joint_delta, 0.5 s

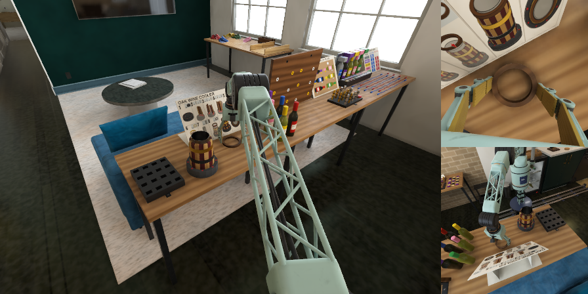R joints 32 75 41 0 64 5, 945 -578 14, 0 0 -100, -61 -79 0, 121. Torso joints 152. Base. Camera 51 159 810, 65 -47 -59, -59 -81 0

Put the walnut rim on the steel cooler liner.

R489429586500486511490 B500500500
